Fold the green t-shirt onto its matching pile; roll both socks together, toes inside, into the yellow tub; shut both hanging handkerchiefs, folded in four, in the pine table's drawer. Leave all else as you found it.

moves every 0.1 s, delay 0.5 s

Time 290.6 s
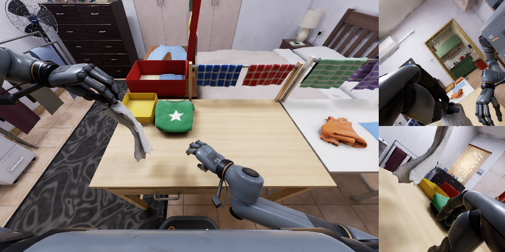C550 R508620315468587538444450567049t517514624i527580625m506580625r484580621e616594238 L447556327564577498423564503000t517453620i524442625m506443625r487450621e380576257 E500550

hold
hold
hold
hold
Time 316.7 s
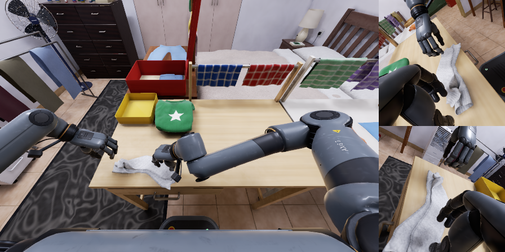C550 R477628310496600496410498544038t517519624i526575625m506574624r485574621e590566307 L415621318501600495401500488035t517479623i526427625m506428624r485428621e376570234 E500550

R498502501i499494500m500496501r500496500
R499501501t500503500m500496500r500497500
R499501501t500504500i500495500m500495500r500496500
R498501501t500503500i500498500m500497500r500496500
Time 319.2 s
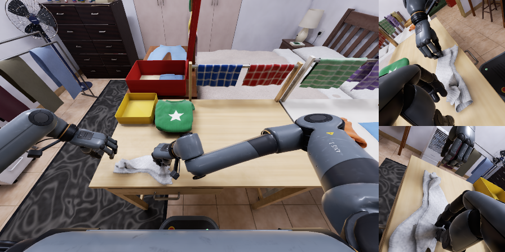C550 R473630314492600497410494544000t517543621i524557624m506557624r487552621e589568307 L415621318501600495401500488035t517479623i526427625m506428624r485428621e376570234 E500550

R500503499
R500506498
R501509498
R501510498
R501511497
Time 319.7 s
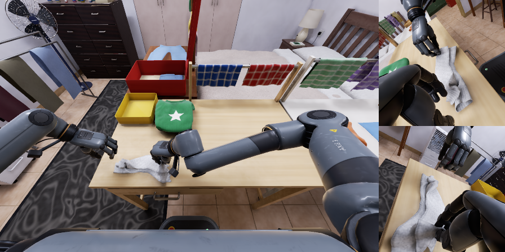C550 R473627314492600498410494544000t517543621i524557624m506557624r487552621e589566307 L415621318501600495401500488035t517479623i526427625m506428624r485428621e376570234 E500550

R501511497
R501509498
R501507498
R501505499t503518492i499485494m500494497r500502500
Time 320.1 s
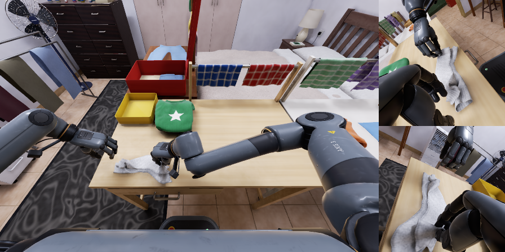C550 R473629314493600497410494544000t517543621i524557624m506557624r487552621e589568307 L415621318501600495401500488035t517479623i526427625m506428624r485428621e376570234 E500550

Rt501502499i500496498m500499499r499506500
R501500499t500491502i500503500m500503501r499508500
R501499498t500490503i500503500
R502500498t500487503i501507501m500506501r499506500
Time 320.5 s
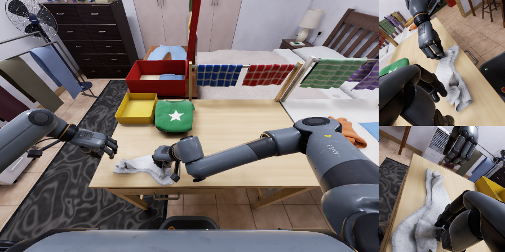C550 R474634313492600497410494544000t517543621i524557624m506557624r487552621e589571306 L415621318501600495401500488035t517479623i526427625m506428624r485428621e376570234 E500550

R502500498t500493501i500504500m500503500
R502500498499500499500t500495500i500505500m500505500r500505500
R502500498t500499500i500501500m500501500r500502500
R502500498t500497500i500504500m500504500r500504500
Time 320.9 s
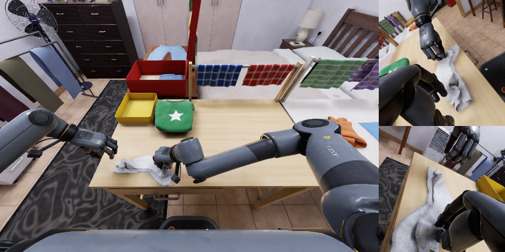C550 R474635312492600497410494544001t517541621i524558624m506558624r487557621e589572305 L415621318501600495401500488035t517479623i526427625m506428624r485428621e376570234 E500550

R502500497t500498500i500502500m500502500r500502500
R502500497500500499500t500495500i500505500m500505500r500505500
R502500498t500498500i500502500m500502500r500502500
R502499498t500495500i500504500m500505500r500505500
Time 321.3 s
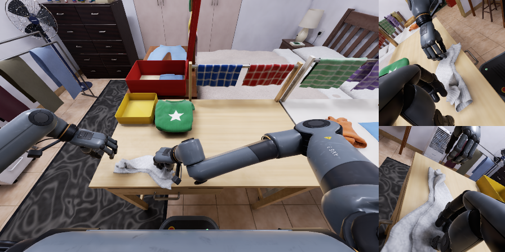C550 R475635312493600497410495544017t517529624i525564624m506563624r486564621e590572305 L415621318501600495401500488035t517479623i526427625m506428624r485428621e376570234 E500550

R502500498499500499500t500498500i500502500m500502500r500502500e501496501
R502500498t500495500i500505500m500505500r500505500e500495502
R502500498
hold
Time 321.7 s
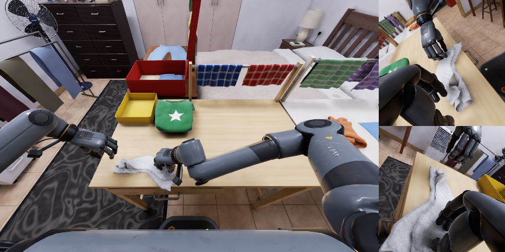C550 R476635311494600497410496544024t516526624i525567625m506567624r486567621e590572305 L415621318501600495401500488035t517479623i526427625m506428624r485428621e376570234 E500550

R500499499
R500495500
R500491500
R500489500
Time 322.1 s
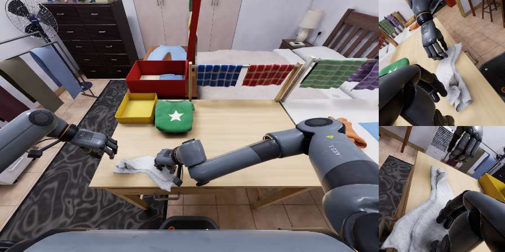C550 R477635310495600496410497544032t516522624i526571625m506572625r485572621e590571305 L415621318501600495401500488035t517479623i526427625m506428624r485428621e376570234 E500550

R501489499t500498500i500502500m500502500r500502500
R504491493500500499500
R507494486499500498500
R509497483t501497500i500502500m500502500r500502500
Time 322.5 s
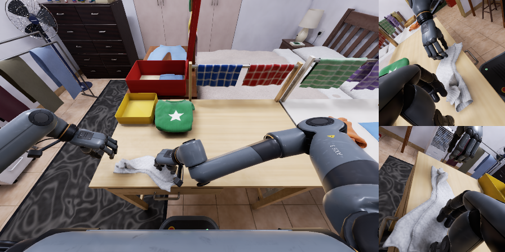C550 R477634309495600496410497544038t516520624i526574625m506574625r485574621e591570305 L415621318501600495401500488035t517479623i526427625m506428624r485428621e376570234 E500550

R509498484499500499500i500502500r500502500
R506499490t500498500
hold
hold
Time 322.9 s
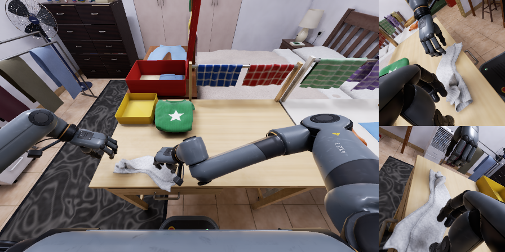C550 R478629308495600496410498544040t516519624i526575625m506576625r485576621e592568305 L415621318501600495401500488035t517479623i526427625m506428624r485428621e376570234 E500550

hold
R499501499498502497500 L507501498499501505500t500504500i500497500m500497500r500496500
R498503498497503494500 L516501497498501509500
R497505498496503493500e483495511 L524502496498500510500t500506500i501494500m500494500r499494500e496485510
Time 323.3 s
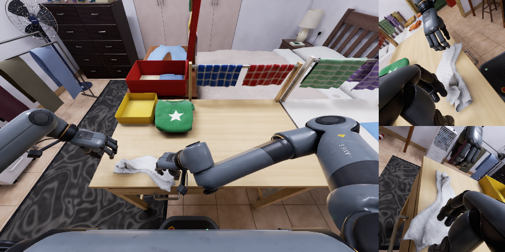C550 R481628302497600495410500544045t517516624i526577625m506578625r485578621e594568304 L415621318501600495401500488035t517479623i526427625m506428624r485428621e376570234 E500550

R496506498496503493500 L530504495498500510500t500502500i500498500m500497500r500498500
R496506498496504493500 L531506495498501510500t500506500i501494500m500493500r499494500
R497505497496504493500t500501500i500499500m500499500r500499500 L528507496499501510500t500502500i500498500m500498500r500498500
R497504497496503493500 L522512497500501509500t500506500i500495500m500495500r500495500
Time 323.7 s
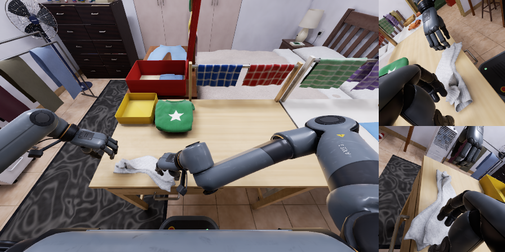C550 R481629301499600493411502545045t517516624i526578625m506578625r485578621e593568304 L416621318498600494401497489036t517480624i526427625m506427624r485427621e376569235 E500550

R497504498496503494500 L517517498500501507500t500502500i500498500m500499500r500498500
R498502499497502496500 L513518499500501506500t500504500i500496500m500496500r500496500
L510516499500502505500t500503500
R500500499500503500500 L506509500500504503500
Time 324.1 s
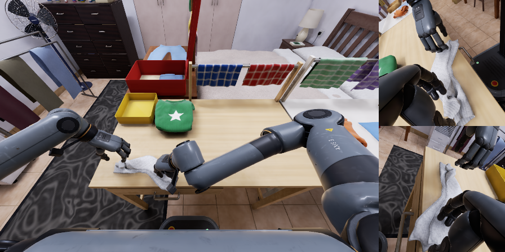C550 R480631300509599487414514549045t517516624i526578625m506578625r485578621e586566309 L427623316482598491402481490047t517485624i526422625m506421624r485421621e375563241 E500550

R499500497501505500500 L502503501500505501500
R497500495500506500500 L501500501500505500500
R495500493500506500500 L500500501500505500500
R494500491500506500500 L500500502500506500500
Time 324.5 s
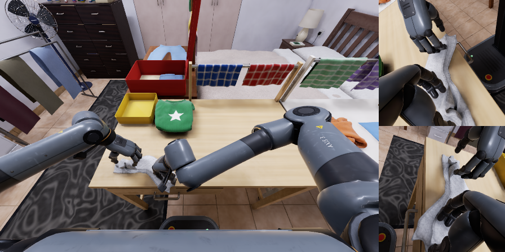C550 R479633299516597480418524551043t517517624i526577625m506577625r485577621e581566311 L435629315469595490406468491055t517489624i527417625m506417624r484417621e376566248 E500550

R495500490500507500500 L501500503500506500500
R495500490500507500500 L501500503500506500500
R494500490501506500500 L500500502500506500500
R494500490501506500500 L500499502500505500500
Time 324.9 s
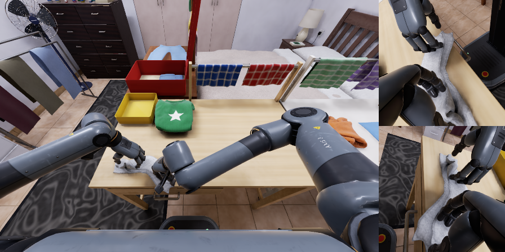C550 R478633298515597479421525557043t517517624i526577625m506577625r485577621e580567311 L436632315466594492406466497060t517491624i527416625m506415624r484415621e377569251 E500550

R495500492500506500500 L501500502500505500500
R497500494500506500500 L501500501500506500500
R498500497500506500500 L500500501500505500500
R499500498 L500500501500503500500
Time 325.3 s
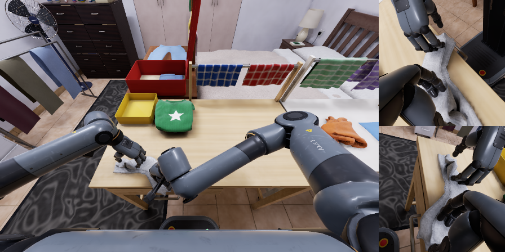C550 R476633294513597478427525563043t517517624i526577625m506577625r485577621e576571311 L436632316465594495406466505060t517491624i527416625m506415624r484415621e377570253 E500550

R499500499500501500500
hold
hold
hold
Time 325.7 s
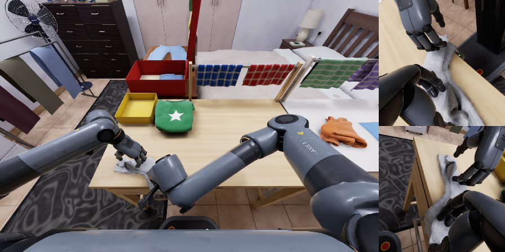C550 R474633290511597477434524571043t517517624i526577625m506577625r485577621e573574311 L437632317465594498407466514060t517491624i527416625m506415624r484415621e378571255 E500550

L498499500
L496498500
L493498500
L491499500
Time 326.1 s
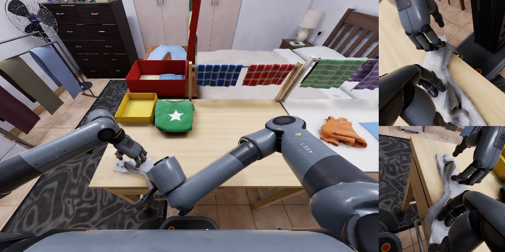C550 R473633290510597477436524573043t517517624i526577625m506577625r485577621e572575310 L437632317465594499408466517060t517491624i527416625m506415624r484415621e378571256 E500550

L490500501
L488500502500499499500t500499500m500501500r500501500
L485500502
L483500502i500501500m500500501r500502500
L482501502500499499500m500501500r500501500
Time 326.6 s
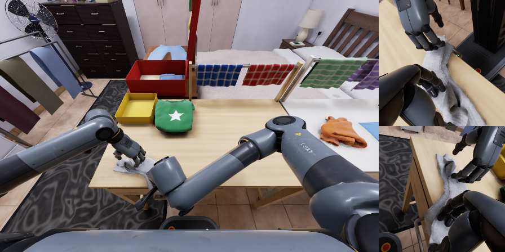C550 R473633290510597477436524573043t517517624i526577625m506577625r485577621e572575310 L435631317465594499408466516060t517491624i527416625m506415624r484415621e377570255 E500550

L481501503t500499500m500501500r500502500
L481501503r500500499
L480501503500499500500r500501500
L481501502i500501500r500499500
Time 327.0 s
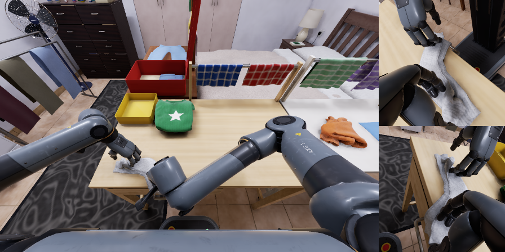C550 R473633290510597477436524573043t517517624i526577625m506577625r485577621e572575310 L429631318466594499407466516059t517491624i527416625m506416624r484416621e376567252 E500550

L483500502500499499500t500499500r500501500
L485500502t500495500i500503500m500501500r500505500
L487499502499500499500t500498500i500502500m500502500r500501500
L488495501499500496500t500495500i500503500r500504500
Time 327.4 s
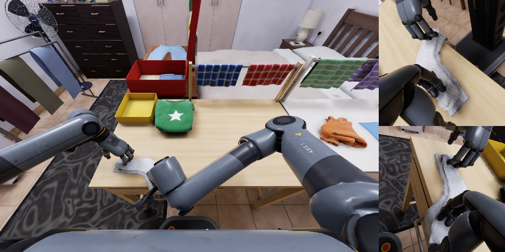C550 R474633290510597477436524573043t517517624i526577625m506577625r485577621e572575310 L421631320467594499407467515057t517490624i527416625m506416624r484417621e375564250 E500550

L489491501499500493500t500499500m500502500r500499500
L491490500499500492500t500497500i500502500r500504500
L495490500498500491500t500492499i500505500m500503500r500504500
L504491499498503491500t500499500i500501500m500501500r500502500
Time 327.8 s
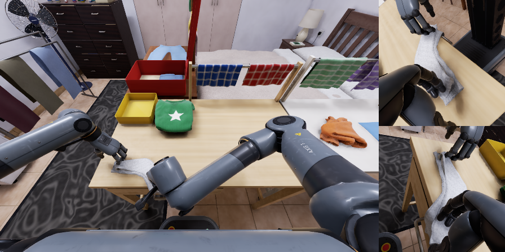C550 R474633290510597477436524573043t517517624i526577625m506577625r485577621e572575310 L414632320468595498406469513055t517489624i527417625m506417624r484419621e375562248 E500550

L513492497498505490500t500495500i500504500m500503500r500504500
L520491495497506490500t500503500i500500501r500499500
L524490494497507490500t500501500i500501500r500499500e501504505
L526490494497507490500m500502500e502507507
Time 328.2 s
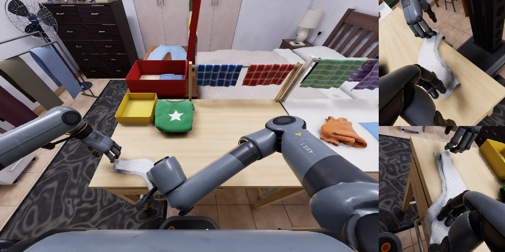C550 R474633290510597477436524573043t517517624i526577625m506577625r485577621e572575310 L409628321477597497404478514049t517485624i527420625m506419625r485421621e374560246 E500550

L526490495497507490500t500499500i500502499m500503500r500501500e502510505
L522491495497507490500t500496500i500503500m500501500
L517493496498506491500t500499500i500501500m500501500
L509497498499503494500
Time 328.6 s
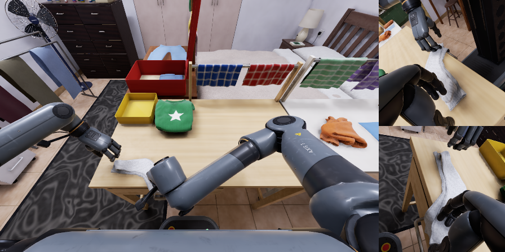C550 R474633290510597477436524573043t517517624i526577625m506577625r485577621e572575310 L415624319492599494402493521042t517481623i526424625m506422625r485425621e375562247 E500550

L503499499499501498500
hold
hold
R502501499505500502500t500499500i500501500m500501500r500501500
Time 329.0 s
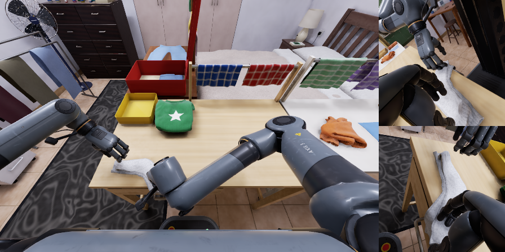C550 R473633290510597477436524573043t517517624i526577625m506577625r485577621e572575310 L426620317506599490405509531040t517481623i526425624m506424625r485424621e376566249 E500550

R503503497509500505500t500497500i500503500m500503500r500502500
R503503496510500507500
R503503496509500508500r500502500
R503503496508500508500t500498500i500502500m500503500r500503500
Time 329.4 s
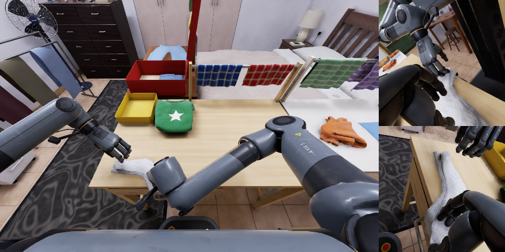C550 R474633290510597477436524573043t517517624i526577625m506577625r485577621e572575310 L429619316510599489407514534040t517481623i526425625m506425624r485425621e376568250 E500550

R502504497508500507500i500501500m500501500r500502500
R502505497510500509500
R502506497512500511500e509510492
R502506497513500512500
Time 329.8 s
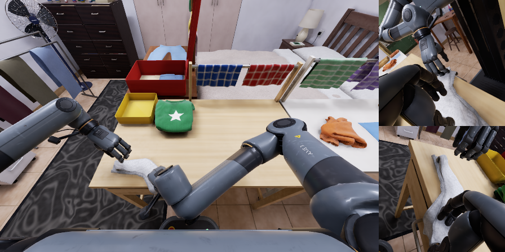C550 R474634289504599487435512575047t517515624i526579625m506579625r485579621e574577309 L429619316510599489407514534040t517481623i526425625m506425624r485425621e376568250 E500550

R502506498513500511500
R501504498508500507500e511518483
Re514523477
Re514524475
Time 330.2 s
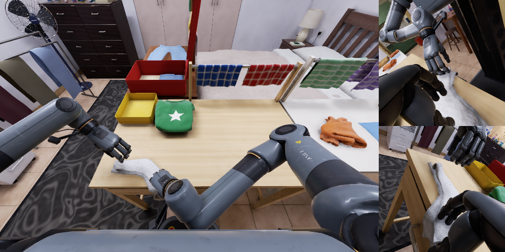C550 R475635289491600501435494575050t517513624i527580625m506580625r484581621e578581306 L429619316510599489407514534040t517481623i526425625m506425624r485425621e376568250 E500550

R500501500e513524474
R499500499e511523472
Rm500501500e509521471
R500502500503500503500t500499500i500501500m500502500r500501500e512519469
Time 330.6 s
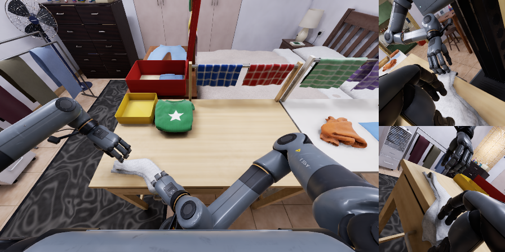C550 R475637288477596518437471572051t517513624i527580625m506580625r484581621e583587301 L428619316510599489407514534040t517481623i526425625m506425624r485425621e376568250 E500550

R501505499509500508500t500499500m500501500r500500501
R502506498512500511500t500498500i500503500m500502500r500502500 L500500500
R501506498512500512500t500501500i500499500m500499500r500499500
R500506499511500510500i500499500
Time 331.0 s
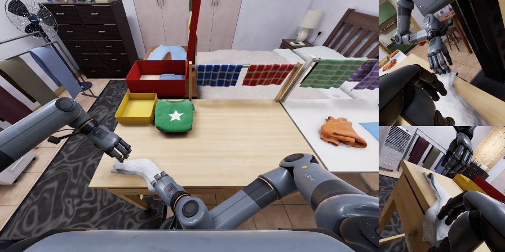C550 R475637288477596518437471572051t517513624i527580625m506580625r484581621e588597289 L428619316510599489407514534040t517481623i526425625m506425624r485425621e376568250 E500550

R499504500509500508500t500501500i500499500m500499500r500499500
R498502500507500507500t500501500i500499500r500495500
R498502501507500507500t501510499i500495500m500497500r501494500
R498502502508501508500t500502500i500497500r500498500
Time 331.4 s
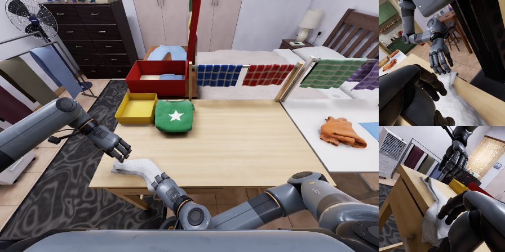C550 R475639288468590528441458569053t517512624i527581625m506582624r484582621e593603278 L428619316510599489407514534040t517481623i526425625m506425624r485425621e376568250 E500550

R498502502509501508500t500503500i500498500m500498500r500497500
R498502502510500508500t500511498i499493499m500496499r500496500
R499502502510500509500t500502500i500497500m500497500r500497500
R499502502510501509500t500501500i500497500m500495500r500498500
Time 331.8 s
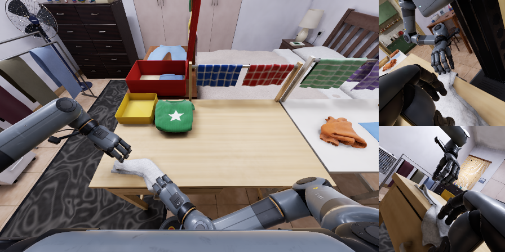C550 R475640288457581541447441561051t517513624i527581625m506581624r484580621e594604275 L428620316510599489407514534040t517481623i526425625m506425624r485425621e376568250 E500550

R498503501511501510500t500503500i500498500m500499500r500497500
R498501501t501517496i499490498m500496499
R499498501500500500500t503529491i499484496m500493498r500497500
R499496501496501496500t500498501i500498501m500496501r500497500
